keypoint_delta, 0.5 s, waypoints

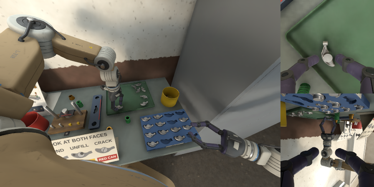R 215 400 170, -86 17 49, -49 0 -87, 28, tips 0 -23 146, 0 22 147. L -132 498 361, 0 100 0, 36 0 93, 28, tips 0 22 146, 0 -22 147. Base. Head 25 47. Camera 1348, 0 73 68, 100 0 0

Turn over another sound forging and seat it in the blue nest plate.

R500500500498500496502500504t500500500i500500500 L500508500491501476507501522t500492500i500507500 B500500500 E499500
